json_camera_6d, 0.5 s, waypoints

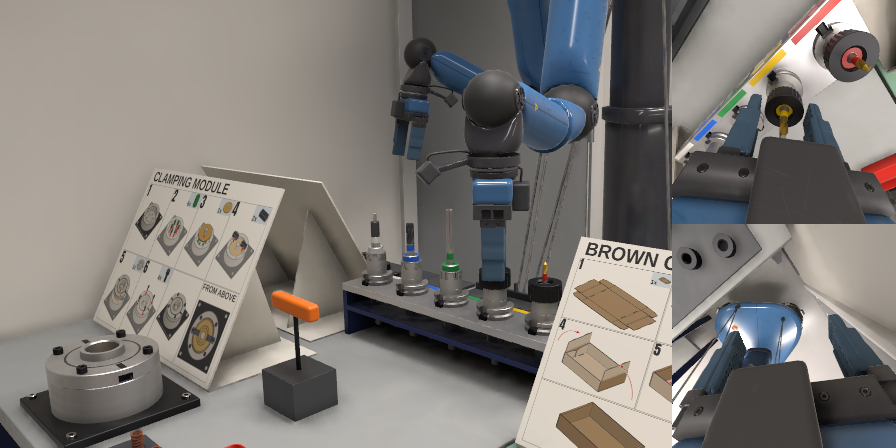R 162 -166 1680, -13 98 17, -24 -20 95, 94. L 215 57 984, 5 98 21, -25 21 -94, 49. Base. Camera 427, -5 -98 -21
{"right": {"position": [0.162, -0.166, 1.680], "rotation": [-0.963, -0.084, -0.258, -0.238, -0.197, 0.951], "gripper": 0.094}, "left": {"position": [0.215, 0.057, 0.984], "rotation": [0.966, 0.003, -0.259, -0.254, 0.213, -0.944], "gripper": 0.049}, "base": [0.000, 0.000, 0.000]}

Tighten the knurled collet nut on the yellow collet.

{"right": {"position": [0.162, -0.166, 1.681], "rotation": [-0.963, -0.084, -0.258, -0.238, -0.196, 0.951], "gripper": 0.094}, "left": {"position": [0.214, 0.056, 0.983], "rotation": [0.986, -0.018, -0.167, -0.159, 0.211, -0.964], "gripper": 0.001}, "base": [0.000, 0.000, -0.001]}
